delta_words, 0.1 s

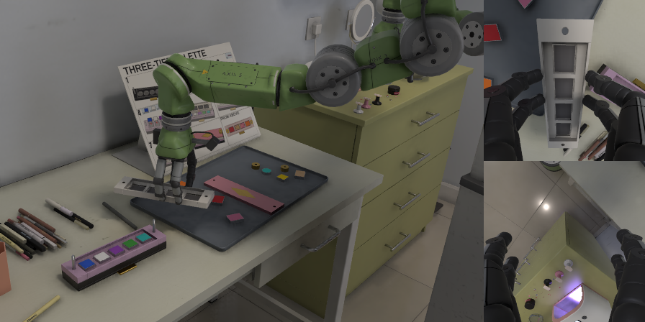R 424 451 1522, 0 100 0, -100 0 -2, 126, tips 18 -74 147, 18 74 147, -18 74 147, -18 -74 147. L -105 598 1061, 0 100 0, -24 0 -97, 50, tips 18 32 146, 18 -34 146, -18 -33 146, -18 33 146. Base. Camera 695, 3 44 90, 100 -6 0

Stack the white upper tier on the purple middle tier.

R right 1 tipaway 0 L left 12 up 6 near 17 ccw 9 close 15t500483495i500525493m500524493r500475493 B500500500
